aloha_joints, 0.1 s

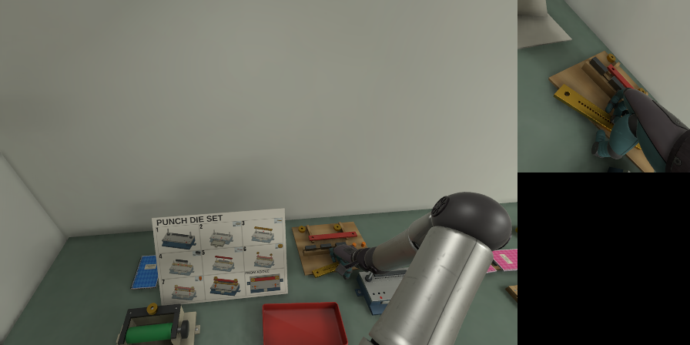R joints 48 61 16 102 -81 -17 28, 508 -200 4, 0 1 -100, 97 23 0, 22, tips 17 21 107, 17 73 108, 6 44 75, -10 40 66, -22 39 60. Torso joints 766. Base. Camera 29 143 846, 79 -8 -61, -10 -100 0
[0.842, 1.056, 0.272, 1.772, -1.419, -0.298, 0.483, 0.23, 0.017, 0.021, 0.107, 0.017, 0.073, 0.108, 0.006, 0.044, 0.075, -0.010, 0.040, 0.066, -0.022, 0.039, 0.060, 0.766, 0.000, 0.000, 0.000]

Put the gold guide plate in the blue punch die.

[0.842, 1.056, 0.272, 1.771, -1.418, -0.298, 0.482, 0.16, 0.018, 0.026, 0.107, 0.017, 0.069, 0.108, 0.006, 0.044, 0.075, -0.010, 0.040, 0.065, -0.021, 0.040, 0.059, 0.766, 0.000, 0.000, 0.000]
